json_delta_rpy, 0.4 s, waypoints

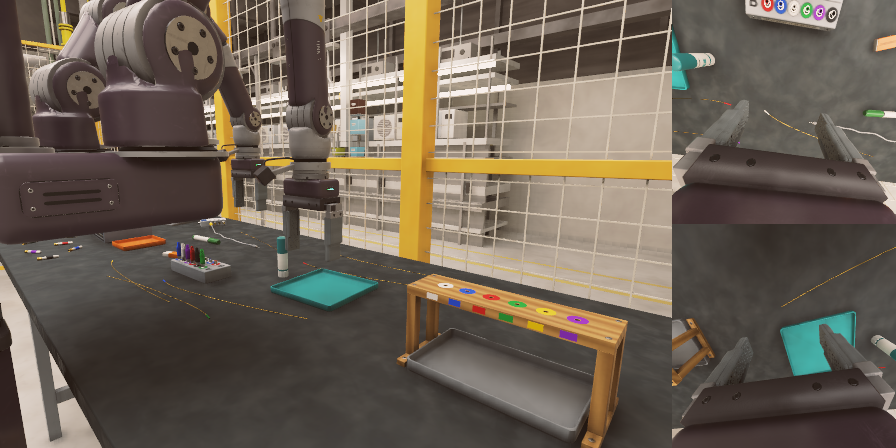R 320 -151 128, -1 0 -100, 0 100 0, 94. L 458 243 157, -1 0 -100, 0 100 0, 94. Base. Camera -128 -637 295, 71 68 -19, 69 -73 -1

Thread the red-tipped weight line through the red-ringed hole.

{"right": {"position": {"x": -4.1, "y": 0.6, "z": 1.5}, "rotation": {"roll": 0.0, "pitch": -0.3, "yaw": 0.0}}, "left": {"position": {"x": -3.9, "y": 1.0, "z": 1.6}, "rotation": {"roll": 0.0, "pitch": -0.2, "yaw": 0.0}}, "base": {"forward": 22.6, "left": -6.1, "turn_left": 2.2}}
